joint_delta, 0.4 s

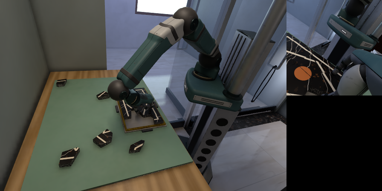R joints -50 52 83 95 -163, 339 297 47, -1 -30 -95, -79 -58 19, 35, tips 15 12 125, 15 82 126, 7 43 73. Torso joints 629. Base. Camera 261 866 515, 13 -82 -56, -97 -23 11

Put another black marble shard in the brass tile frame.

R499493515492500499t500499500i500500500m500500501 B500500500
